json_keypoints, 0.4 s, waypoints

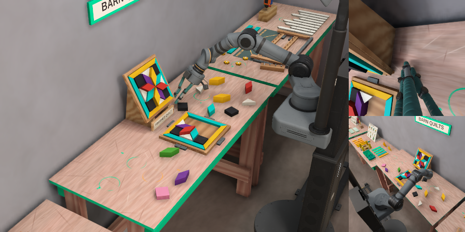R 724 78 37, 40 44 -81, 73 -69 -2, 17. Base. Camera -423 1917 1377, 44 -70 -55, -85 -53 0
{"arm": {"points": [676.3, 24.9, 133.9, 710.2, 90.4, 37.4, 737.3, 65.0, 36.8]}, "base": [0.0, 0.0, 0.000]}

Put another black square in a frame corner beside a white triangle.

{"arm": {"points": [670.0, 33.2, 153.7, 691.7, 103.1, 51.0, 740.8, 43.7, 49.9]}, "base": [0.0, 0.3, 0.000]}
